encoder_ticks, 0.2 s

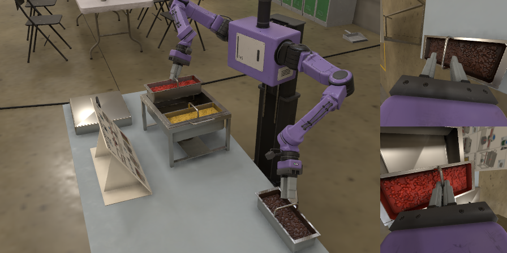R joints 132 45 60 122 68 67 -23, 511 -106 287, 51 17 -84, 86 -16 49, 8. L joints 98 82 62 82 37 52 -13, 553 666 121, 49 49 -73, -21 -74 -64, 36. Torso joints 734. Base. Camera 1472 1359 1092, -50 -69 -52, -81 59 -2
3547,2558,2725,3436,2824,2808,1782,8,3161,2983,2754,2983,2473,2641,1902,36,734,0,0,2048

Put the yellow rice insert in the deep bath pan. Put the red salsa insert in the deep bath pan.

3550,2562,2724,3443,2820,2808,1785,0,3162,2986,2754,2986,2472,2641,1903,36,734,0,0,2048
